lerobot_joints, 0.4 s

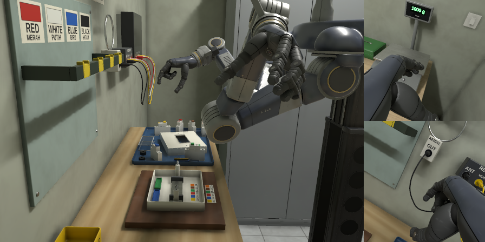R joints -52 67 63 124 -19 -99 -43, 505 -130 313, 40 27 -88, 89 11 44, 37, tips 15 11 125, 15 82 126, 6 43 74, -10 40 65, -22 39 59. L joints -2 68 31 120 -70 -90 45, 365 519 423, 63 47 -62, 52 -85 -10, 96, tips 15 12 123, 21 -106 124, 4 -106 125, -13 -107 122, -28 -104 102. Torso joints 595. Base. Camera 468 980 483, -1 -96 -26, -100 1 2
{"right_j1.pos": -52.0, "right_j2.pos": 67.2, "right_j3.pos": 62.7, "right_j4.pos": 124.0, "right_j5.pos": -19.2, "right_j6.pos": -99.0, "right_j7.pos": -43.0, "right_grip.pos": 38, "right_thumb_x.pos": 15.3, "right_thumb_y.pos": 11.0, "right_thumb_z.pos": 124.7, "right_index_x.pos": 15.3, "right_index_y.pos": 81.8, "right_index_z.pos": 125.6, "right_middle_x.pos": 5.9, "right_middle_y.pos": 43.3, "right_middle_z.pos": 73.9, "right_ring_x.pos": -9.8, "right_ring_y.pos": 40.5, "right_ring_z.pos": 65.5, "right_little_x.pos": -21.6, "right_little_y.pos": 38.9, "right_little_z.pos": 59.0, "left_j1.pos": -2.2, "left_j2.pos": 68.0, "left_j3.pos": 31.1, "left_j4.pos": 119.7, "left_j5.pos": -69.5, "left_j6.pos": -90.4, "left_j7.pos": 44.8, "left_grip.pos": 100, "left_thumb_x.pos": 15.0, "left_thumb_y.pos": 12.0, "left_thumb_z.pos": 123.1, "left_index_x.pos": 21.1, "left_index_y.pos": -105.6, "left_index_z.pos": 124.2, "left_middle_x.pos": 4.0, "left_middle_y.pos": -106.2, "left_middle_z.pos": 125.3, "left_ring_x.pos": -12.6, "left_ring_y.pos": -106.9, "left_ring_z.pos": 121.5, "left_little_x.pos": -28.1, "left_little_y.pos": -104.4, "left_little_z.pos": 102.2, "t1.pos": 595.2, "forward.pos": 0.0, "left.pos": 0.0, "turn_left.pos": 0.0}

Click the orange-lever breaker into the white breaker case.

{"right_j1.pos": -39.6, "right_j2.pos": 58.7, "right_j3.pos": 64.3, "right_j4.pos": 128.0, "right_j5.pos": -4.2, "right_j6.pos": -106.4, "right_j7.pos": -67.8, "right_grip.pos": 44, "right_thumb_x.pos": 15.3, "right_thumb_y.pos": 7.9, "right_thumb_z.pos": 124.7, "right_index_x.pos": 15.4, "right_index_y.pos": 85.8, "right_index_z.pos": 125.5, "right_middle_x.pos": 5.8, "right_middle_y.pos": 43.9, "right_middle_z.pos": 74.7, "right_ring_x.pos": -9.8, "right_ring_y.pos": 40.0, "right_ring_z.pos": 66.4, "right_little_x.pos": -21.5, "right_little_y.pos": 38.7, "right_little_z.pos": 59.1, "left_j1.pos": -2.2, "left_j2.pos": 67.9, "left_j3.pos": 31.2, "left_j4.pos": 119.8, "left_j5.pos": -69.5, "left_j6.pos": -90.3, "left_j7.pos": 44.9, "left_grip.pos": 100, "left_thumb_x.pos": 15.0, "left_thumb_y.pos": 11.9, "left_thumb_z.pos": 123.1, "left_index_x.pos": 21.1, "left_index_y.pos": -105.6, "left_index_z.pos": 124.2, "left_middle_x.pos": 4.0, "left_middle_y.pos": -106.2, "left_middle_z.pos": 125.3, "left_ring_x.pos": -12.6, "left_ring_y.pos": -106.9, "left_ring_z.pos": 121.5, "left_little_x.pos": -28.1, "left_little_y.pos": -104.4, "left_little_z.pos": 102.2, "t1.pos": 595.7, "forward.pos": 0.0, "left.pos": 0.0, "turn_left.pos": 0.0}
